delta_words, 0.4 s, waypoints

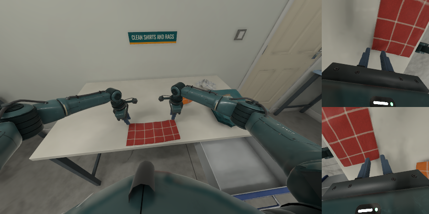R 75 515 472, -7 100 4, -12 -5 99, 30. L -205 519 435, 13 99 6, 11 4 -99, 30. Base. Head -7 43. Camera 1381, 0 68 73, 100 0 0

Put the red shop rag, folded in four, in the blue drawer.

R up 1 tipaway 0 L up 1 near 1 tipaway 0 B500500500 E499500
